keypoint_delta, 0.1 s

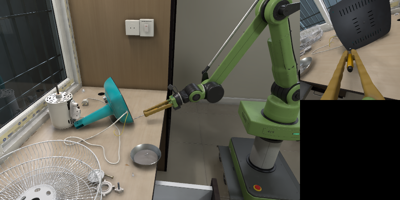R -17 553 922, -92 36 -17, -15 10 98, 8. Camera 606, 0 46 89, 100 0 0

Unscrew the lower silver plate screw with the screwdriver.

R500500499499500508501499493
